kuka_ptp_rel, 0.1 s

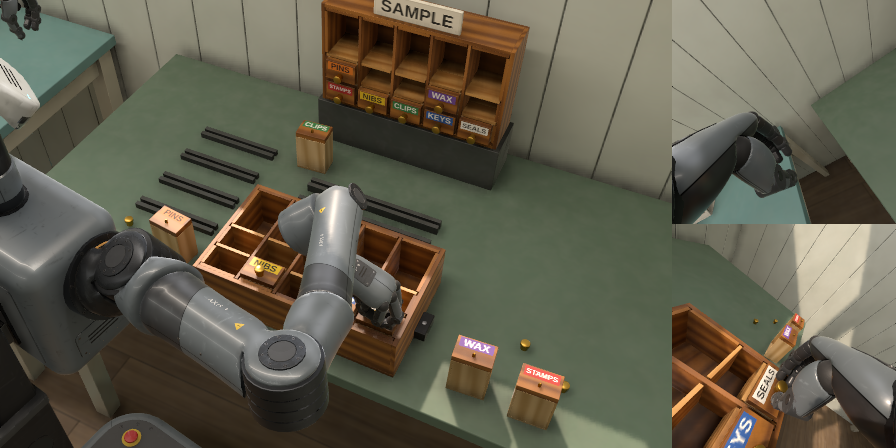R joints 114 123 -122 135 -123 93 -67, 363 -428 128, 3 -4 -100, 16 -99 4, 17, tips 17 30 123, 25 65 125, 6 63 124, -14 43 57. L joints 132 130 -123 116 80 -66 27, 480 537 265, 0 0 -100, -97 -26 0, 20, tips 17 -29 124, 25 -65 125, 6 -65 124, -13 -40 66. Torso joints 612. Base. Camera -298 -806 1164, 56 39 -73, 57 -82 0

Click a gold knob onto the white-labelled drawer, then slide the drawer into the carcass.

R: PTP_REL {A1 0.00, A2 -0.06, A3 -0.02, A4 -0.05, A5 0.01, A6 -0.03, A7 0.01}
R: GRIP(26.8)
R: SET_index({index_x -0.3, index_y -1.2, index_z 0.0})
R: SET_ring({ring_x 0.1, ring_y -0.6, ring_z 1.6})
L: PTP_REL {A1 0.00, A2 -0.05, A3 -0.03, A4 -0.02, A5 0.00, A6 0.02, A7 0.03}
L: GRIP(20.3)
